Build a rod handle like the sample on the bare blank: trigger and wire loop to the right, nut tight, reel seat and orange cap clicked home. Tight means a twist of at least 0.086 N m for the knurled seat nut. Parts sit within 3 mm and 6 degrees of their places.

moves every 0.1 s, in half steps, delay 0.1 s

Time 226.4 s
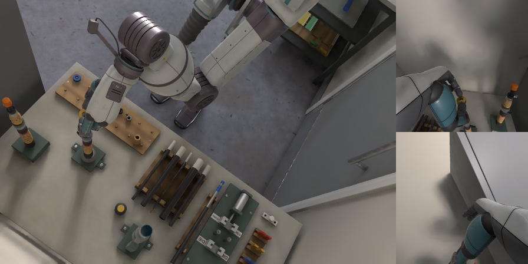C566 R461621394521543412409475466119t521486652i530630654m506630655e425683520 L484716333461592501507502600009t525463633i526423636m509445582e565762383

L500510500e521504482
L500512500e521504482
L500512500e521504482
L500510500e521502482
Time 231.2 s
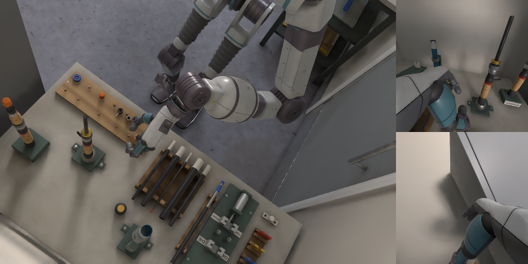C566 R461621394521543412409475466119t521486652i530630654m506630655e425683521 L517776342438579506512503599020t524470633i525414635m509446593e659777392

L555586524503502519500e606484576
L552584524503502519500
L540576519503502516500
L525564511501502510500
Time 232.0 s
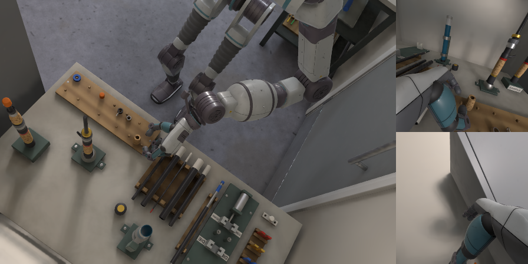C566 R461621394521543412409475466119t521486652i530630654m506630655e425683520 L530800348428568509515503599020t524470633i525414635m509446593e680773411

hold
hold
hold
L490506503
L478510505
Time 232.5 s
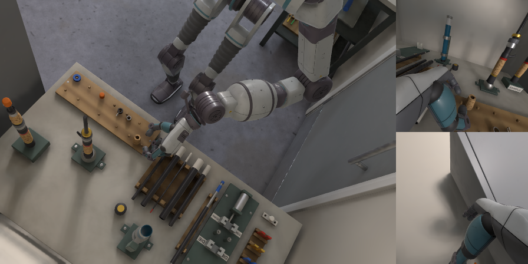C566 R461621394521543412409475466119t521486652i530630654m506630655e425683520 L529800348428568509515503599020t524470633i525414635m509446593e679773411

L473512505e476512499
L473510505
L475508505
L478506505
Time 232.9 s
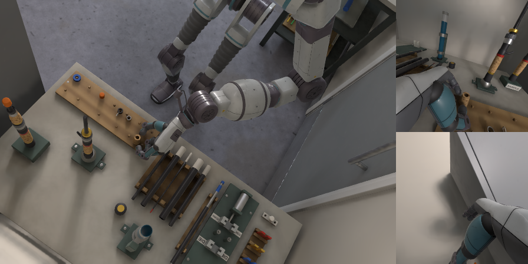C566 R461621394521543412409475466119t521486652i530630654m506630655e425683520 L523803350428568509515503599020t524470633i525414635m509446593e674776412

L487502503
hold
L500500500
hold
Lt500498500i500502500
Lt500495500i501505500
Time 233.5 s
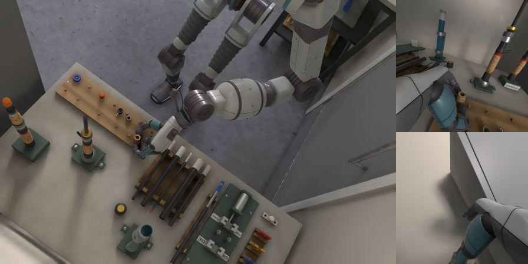C566 R461621394521543412409475466119t521486652i530630654m506630655e425683520 L521803350428568509515503599020t524470633i525414635m509446593e672777412

hold
Li501505500
Lt500498500i500505500
Li500505500
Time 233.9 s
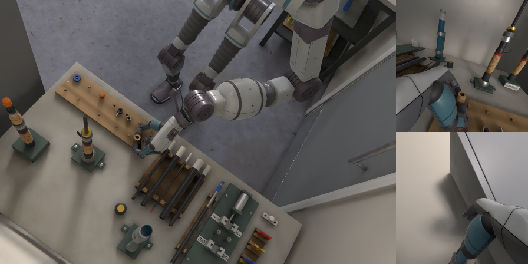C566 R461621394521543412409475466119t521486652i530630654m506630655e425683520 L521803350428568509515503599012t524465633i526420635m509446593e672777412

Lt500498500i500505500
Lt500501500i500501500
Lt501497498i501503498m500500498
Lt501493497i502507496m500501496
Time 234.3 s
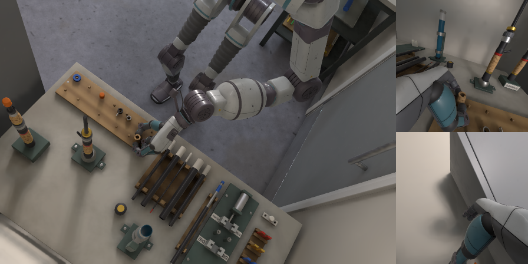C566 R461621394521543412409475466119t521486652i530630654m506630655e425683520 L521803350428568509515503599011t524465633i526423636m509446593e672777412

Lt501490496i502509495
Li501508496m500500496
Lt501490496i501510496m500500496
Lm500500496
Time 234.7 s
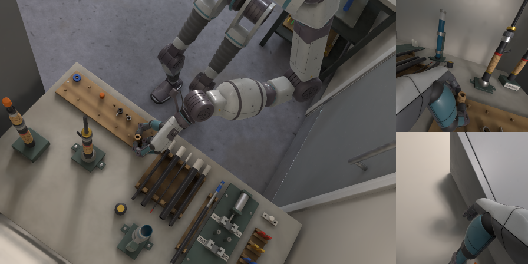C566 R461621394521543412409475466119t521486652i530630654m506630655e425683520 L521803350428568509515503599008t525464633i527424635m509446588e672777412

Lm500500496
L500498500m500500496
L500488500
L500472500m500500497
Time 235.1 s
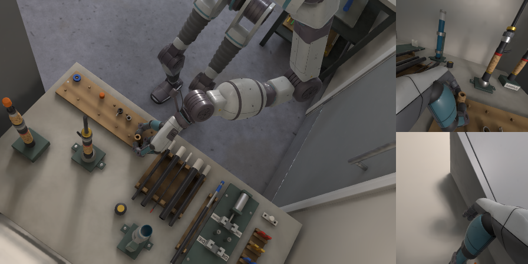C566 R461621394521543412409475466119t521486652i530630654m506630655e425683520 L521802350428568509515503599008t525464633i526424635m509446583e672777412

L495450497
L488430495m500499498e487500466
L478414490e476502453
L470406486m500498498e460504447
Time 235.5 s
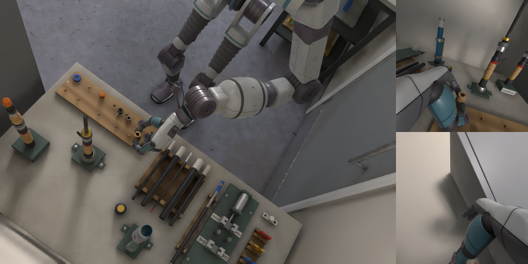C566 R461621394521543412409475466119t521486652i530630654m506630655e425683520 L519790349428568508514503599009t525464633i526424635m509446580e669777406

L464402486e449504446
L466402487e442504444
L466402487e437504444
L466402487e431500440
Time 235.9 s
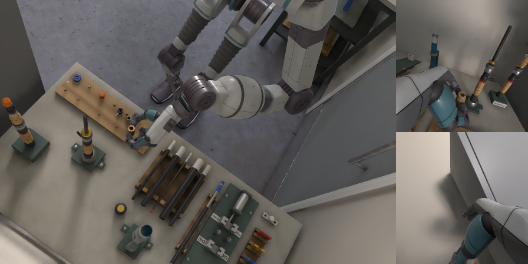C566 R461621394521543412409475466119t521486652i530630654m506630655e425683520 L513771346427568508514503599010t525464633i526424635m509444578e660778397

L466402484e426496440
L466404484e421494441
L466402484e417488439
L466400487e413482437
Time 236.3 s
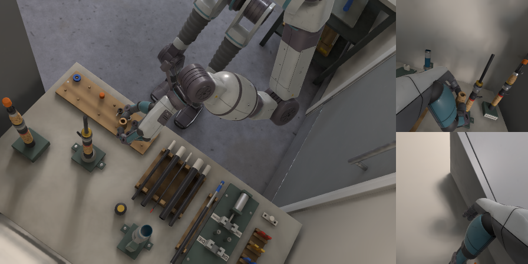C566 R461621394521543412409475466119t521486652i530630654m506630655e425683520 L504747342428568509514503599010t525464633i526424635m509444578e639776381

L466402487e411476439
L466404484e410472440
L466402484e408466441
L464406486e410460443
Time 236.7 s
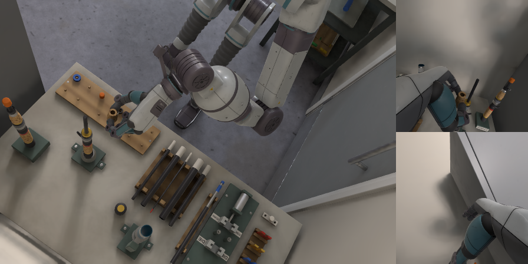C566 R461621394521543412409475466119t521486652i530630654m506630655e425683520 L497726339428568509514503599010t525464633i526424635m509444578e619770368

L456422482
L449448477
L451484479
L462514483
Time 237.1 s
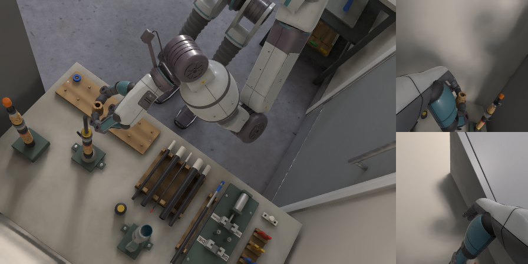C566 R461621394521543412409475466119t521486652i530630654m506630655e425683520 L487711335428569509514503599010t525464633i526424635m509444578e603763360

L478518490
hold
hold
hold
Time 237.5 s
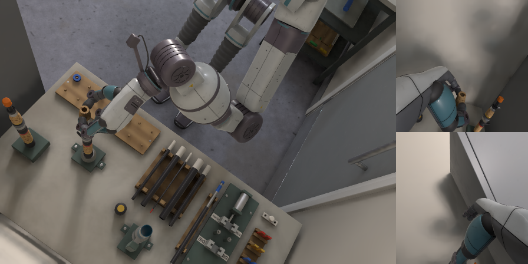C566 R461621394521543412409475466119t521486652i530630654m506630655e425683520 L483714333428569509514503599010t525464633i526424635m509444578e603764361

L500502500
L499506498
L499508498
L500510500
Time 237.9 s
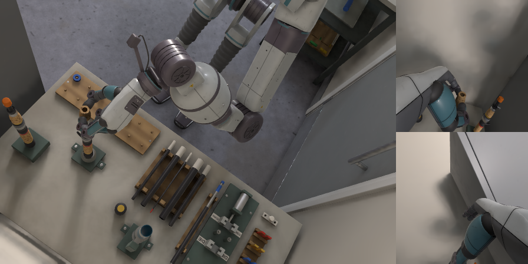C566 R461621394521543412409475466119t521486652i530630654m506630655e425683520 L483715333428568508514503599010t525464633i526424635m509444578e603764362

L500512500
L500512500
L500510500
L500510500
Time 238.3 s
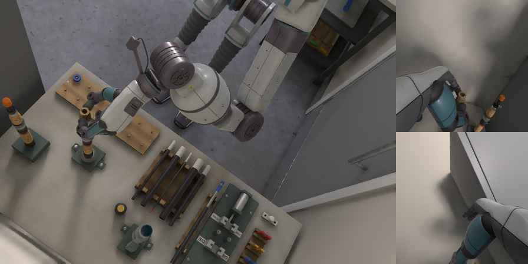C566 R461621394521543412409475466119t521486652i530630654m506630655e425683520 L483717333428568508514503599010t525464633i526424635m509444578e605765363

L500510500
L500508500
hold
hold
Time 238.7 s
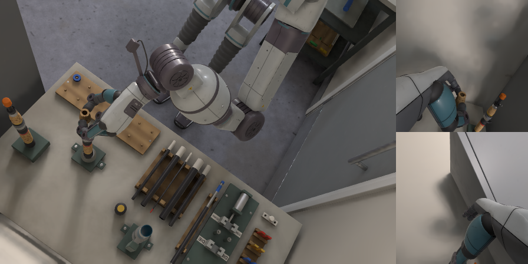C566 R461621394521543412409475466119t521486652i530630654m506630655e425683520 L483719333428568508514503599010t525464633i526424635m509444578e606766364

hold
L500516500e514504501
L500536500
L500558500
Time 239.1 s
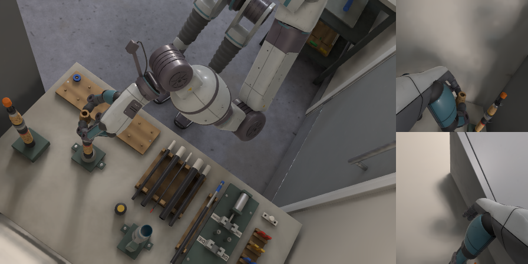C566 R461621394521543412409475466119t521486652i530630654m506630655e425683520 L483723333428569508514503599010t525464633i526424635m509444578e608767364

L500572500501500502500
L500578500
L500574500e542520528
L500558500
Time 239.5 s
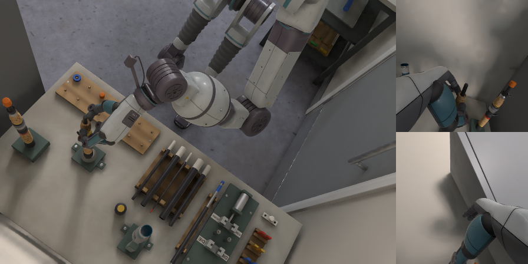C566 R461621394521543412409475466119t521486652i530630654m506630655e425683520 L483739333427568509514502599010t525464633i526424635m509444578e617773372

L500538500
L500518500
L500506500
hold
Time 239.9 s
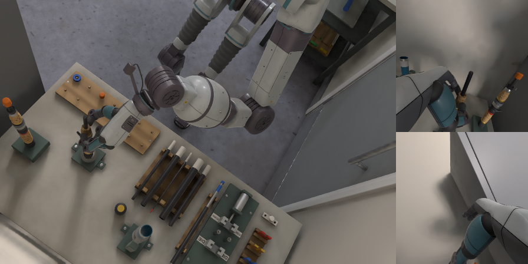C566 R461621394521543412409475466119t521486652i530630654m506630655e425683520 L483744333427568509514503599010t525464633i526424635m509444578e619774374

hold
L500500500
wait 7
Lt500493497i501507497
Lt500498499i500502499
L500502500t500501500i500499500
hold
Lt500502500i500499500
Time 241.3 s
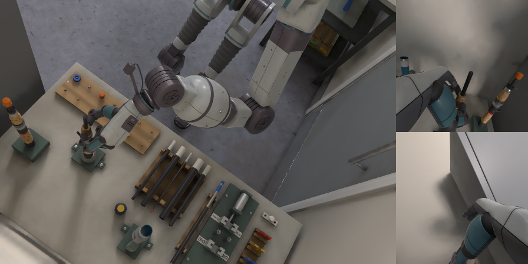C566 R461621394521543412409475466119t521486652i530630654m506630655e425683520 L483744333427568509514502599011t525464633i526423635m509444578e619774374

Li500499500
Lt500504500i499497500
Lt500506500i499492500m500501505
Lm500501507
Lt499501501m500500507
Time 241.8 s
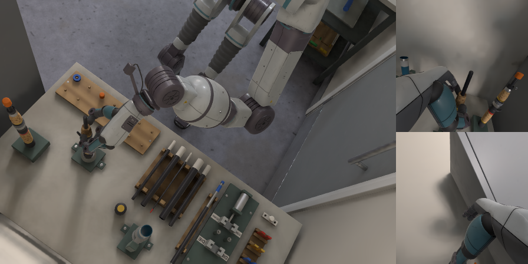C566 R461621394521543412409475466119t521486652i530630654m506630655e425683520 L483744333427568509514502599019t525470633i526417635m509445581e619774374

Lm500500507
Lt500498500m500500507
L504500499m500501506
L520494496
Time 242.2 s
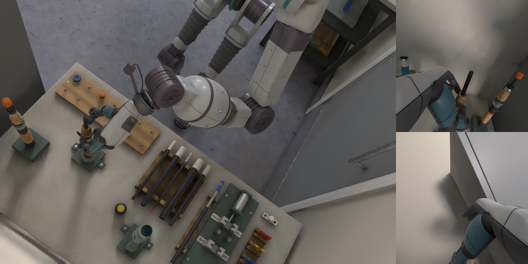C566 R461621394521543412409475466119t521486652i530630654m506630655e425683520 L483744333427568509514502599020t524470633i525414635m509445590e620774374

L541490496
L564498504499504498500
L573516515499506498500
L557542530500510497500e586504519
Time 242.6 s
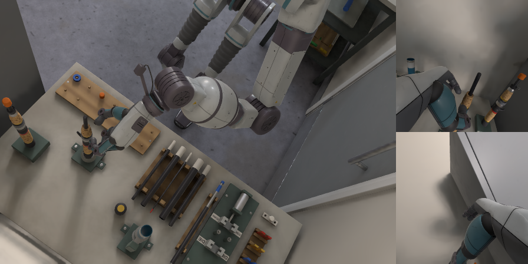C566 R461621394521543412409475466119t521486652i530630654m506630655e425683520 L493743333428569509516503599019t525469633i525414635m509446593e632774375

L539566546500512497500e581506528
L530578554500514497500e578506536
L530580554500514497500e575504539
L530576554499514496500e571498537
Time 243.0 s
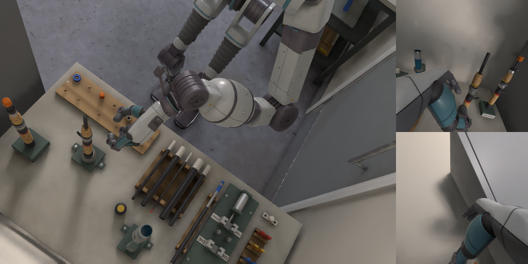C566 R461621394521543412409475466119t521486652i530630654m506630655e425683520 L502758344430570516525503597019t525469633i525414635m509446593e649775382

L531578552499514496500e569496536
L531576552500514497500e567492533
L531580552500514497500e566490531
L528576552500514497500e560488531
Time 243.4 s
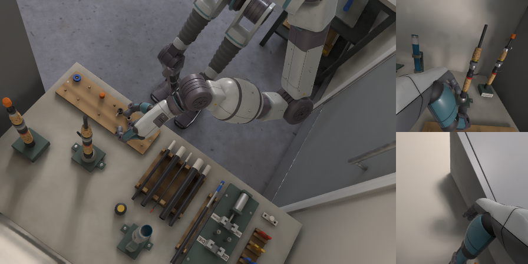C566 R461621394521543412409475466119t521486652i530630654m506630655e425683520 L509775356434572522535503594019t525469633i525414635m509446593e664774390

L530578551499514496500e556488529
L530578551499512496500e552488524
L527576545500510497500
L516560528500508500500
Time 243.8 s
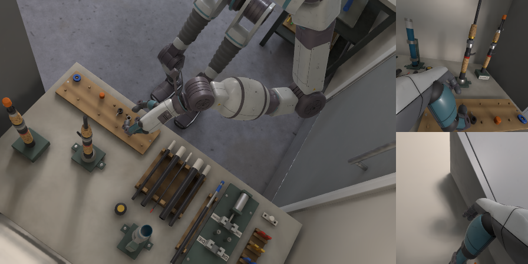C566 R461621394521543412409475466119t521486652i530630654m506630655e425683520 L516792367439574528544503590019t525469633i525414635m509446593e674772396

L506544513
L503528503
L500512500
L500504500499500498500
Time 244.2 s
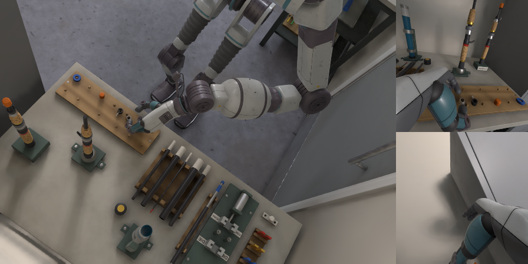C566 R461621394521543412409475466119t521486652i530630654m506630655e425683520 L518800370439574529546503589019t525469633i525414635m509446593e676771398

L500500500
hold
hold
L489504496t499498500i500502500
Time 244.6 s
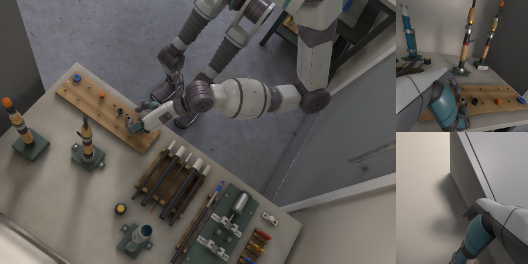C566 R461621394521543412409475466119t521486652i530630654m506630655e425683520 L518800370440574529546503589019t525469633i525414635m509446593e676772398

L478510492t500499500i500501500
L479518494t500496499i501504499m500500499
L486522496t500498500i500502500m500500501
L494516500i500502499m499500500
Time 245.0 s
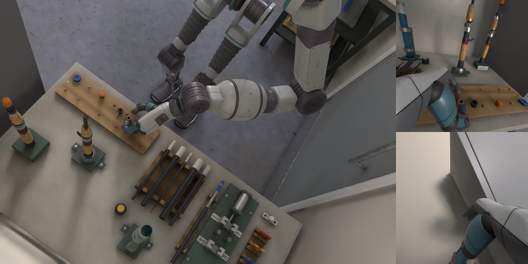C566 R461621394521543412409475466119t521486652i530630654m506630655e425683520 L514803369440574529546503589015t524467633i526417635m509446592e672774398

Lt501495498i501505498m500500497
Lt500499500i500501500m500500501
Lt500499500i500503500m501500500
Lt500502501i500500501m500500502
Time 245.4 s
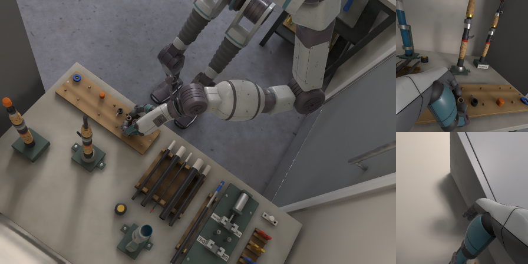C566 R461621394521543412409475466119t521486652i530630654m506630655e425683520 L514804369440574529546503589011t525464632i526420634m509446592e672774399

L501500502t499498501i500503501
L503498500t499496501i500504501
L503498500t500496500
Lt500497500i500505500
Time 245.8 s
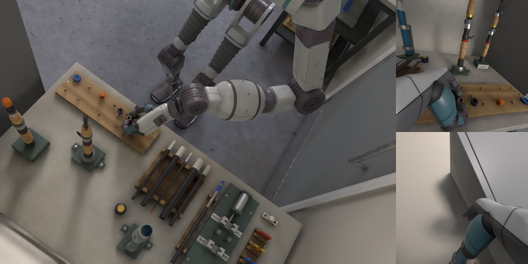C566 R461621394521543412409475466119t521486652i530630654m506630655e425683520 L514804369440574529546503589006t524461634i526424635m509446593e672774399

Lt500497500i500505500
Lt500497500i501505500
Lt500500499i500501499
Lt501498498i501503498m500500498
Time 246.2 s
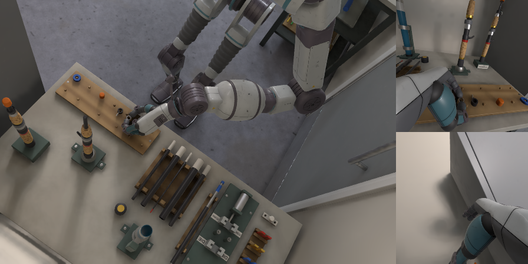C566 R461621394521543412409475466119t521486652i530630654m506630655e425683520 L514804369440574529546503589004t524461634i527427636m509446593e672774399

Lt501495497i501505497m500501496
Li501506497
Lt501493497i501507497m500500496
Lm500500496
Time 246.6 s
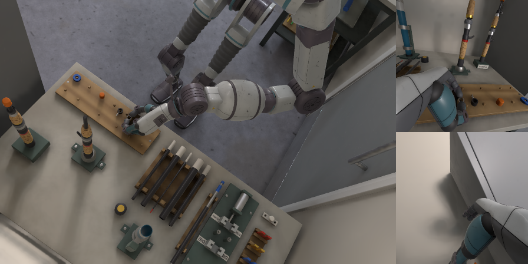C566 R461621394521543412409475466119t521486652i530630654m506630655e425683520 L514804369440574529546503589004t524461633i527427636m509447589e672774399

L500498500m500500496
L500488500m500500496
L500474500
L497456497m500500496e496494480
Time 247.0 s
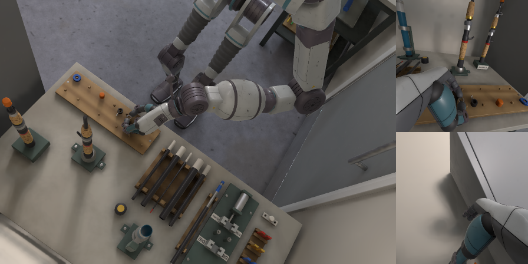C566 R461621394521543412409475466119t521486652i530630654m506630655e425683520 L514801369440574529546503589004t524461633i527427636m509446584e672773398

L494440492500498500500e490494472
L484424482500496500500m500499497
L478416474502494499500
L475410471500494500500
